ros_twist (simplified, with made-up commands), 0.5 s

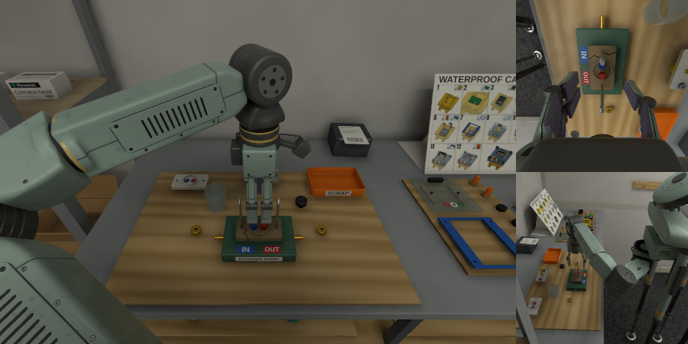R 586 -3 1004, 0 0 -100, 100 0 0, 69. Base. Head 0 39. Camera 242 0 1357, 78 0 -63, 0 -100 0

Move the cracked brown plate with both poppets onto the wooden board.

twist: {linear: {x: 0.000, y: -0.001, z: -0.135}, angular: {x: 0.00, y: 0.00, z: 0.00}}
gripper: {position: 0.046}
cmd_vel: {linear: {x: 0.000, y: 0.000}, angular: {z: 0.000}}
head: {pan: 0.00, tilt: 0.00}
